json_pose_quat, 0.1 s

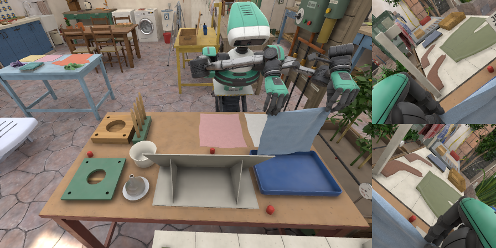R 648 18 278, 23 -6 -97, 97 5 23, 0, tips 14 35 124, 20 48 124, 4 51 124, -13 46 122, -28 49 109. L 650 217 296, 21 -9 -97, -97 13 -23, 0, tips 12 -45 124, 22 -52 126, 3 -52 127, -13 -47 122, -27 -49 109. Base. Camera 1224 -306 696, -77 -4 -63, -2 100 -3
{"right": {"position": [0.648, 0.018, 0.278], "rotation": [0.103, 0.685, 0.718, 0.060], "gripper": 0.000, "thumb": [0.014, 0.035, 0.124], "index": [0.020, 0.048, 0.124], "middle": [0.004, 0.051, 0.124], "ring": [-0.013, 0.046, 0.122], "little": [-0.028, 0.049, 0.109]}, "left": {"position": [0.650, 0.217, 0.296], "rotation": [0.051, -0.650, 0.751, -0.106], "gripper": 0.000, "thumb": [0.012, -0.045, 0.124], "index": [0.022, -0.052, 0.126], "middle": [0.003, -0.052, 0.127], "ring": [-0.013, -0.047, 0.122], "little": [-0.027, -0.049, 0.109]}, "base": [0.000, 0.000, 0.000]}

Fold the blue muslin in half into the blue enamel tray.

{"right": {"position": [0.650, 0.017, 0.269], "thumb": [0.016, 0.046, 0.120], "index": [0.020, 0.040, 0.122], "little": [-0.027, 0.049, 0.109]}, "left": {"position": [0.651, 0.218, 0.287], "gripper": 0.001, "thumb": [0.017, -0.059, 0.119], "index": [0.020, -0.038, 0.120], "middle": [0.005, -0.043, 0.124], "little": [-0.027, -0.050, 0.109]}}
